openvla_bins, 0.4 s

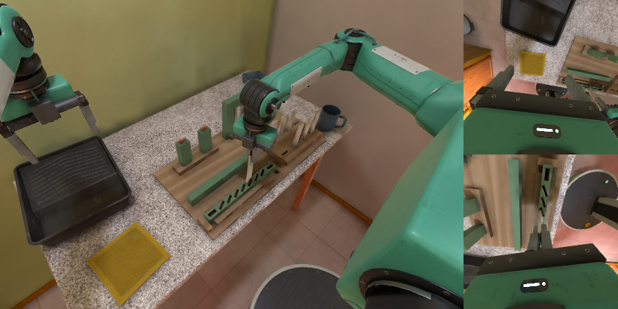R 60 8 712, -2 67 74, 87 37 -31, 4. L -340 -27 485, -3 68 73, 69 -52 50, 110. Camera 701, 3 -68 -74

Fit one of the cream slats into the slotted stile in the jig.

80 164 95 128 112 108 0 128 128 128 128 128 128 255
